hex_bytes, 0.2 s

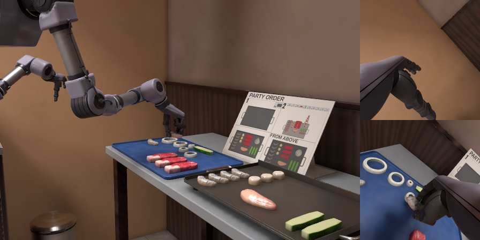R -26 318 1475, 0 100 0, 86 0 51, 19, tips 15 29 124, 22 64 125, 5 62 125, -12 42 57, -28 40 52. L -596 173 1765, -8 88 47, -18 45 -87, 96, tips 15 12 123, 26 -105 124, 5 -106 125, -16 -106 122, -40 -102 103. Base. Camera 1261, 0 17 98, 100 0 0

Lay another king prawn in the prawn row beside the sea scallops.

5B18467F8800800800F41800800800800800800800800800800800800800800800800800800800800800000800800800800800800800800800800800800800800800800800800
